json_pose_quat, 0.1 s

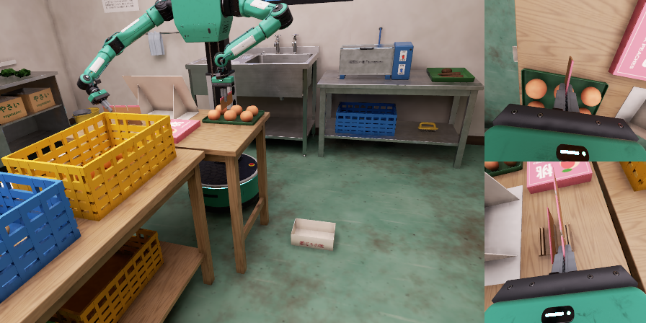R 636 -362 918, 0 66 -75, 100 0 0, 2. L 485 287 954, 0 0 -100, 1 -100 0, 2. Base. Camera 2133 1019 1435, -84 -33 -43, -34 94 -7
{"right": {"position": [0.636, -0.362, 0.918], "rotation": [0.249, -0.661, -0.663, -0.248], "gripper": 0.002}, "left": {"position": [0.485, 0.287, 0.954], "rotation": [0.002, -1.000, -0.004, -0.002], "gripper": 0.002}, "base": [0.000, 0.000, 0.000]}

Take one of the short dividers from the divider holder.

{"right": {"position": [0.637, -0.362, 0.910], "gripper": 0.000}, "left": {"gripper": 0.000}}
